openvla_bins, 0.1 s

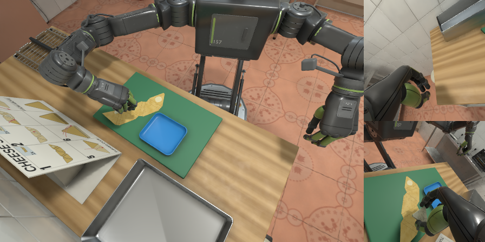R -202 -53 645, -4 43 90, 100 6 2, 35, tips 16 18 124, 24 65 125, 7 71 125, -9 41 61, -21 40 56. L 359 36 529, 4 45 89, 19 -88 43, 2, tips 15 -38 123, 24 -55 124, 6 -55 124, -10 -41 61, -22 -40 55. Base. Camera 632, -4 -45 -89

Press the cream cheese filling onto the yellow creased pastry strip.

128 130 127 128 129 131 55 128 128 128 128 128 128 128 128 128 128 128 128 128 128 128 128 128 128 128 128 128 6 128 128 128 128 128 128 128 128 128 128 128 128 128 128 128 128 128 128
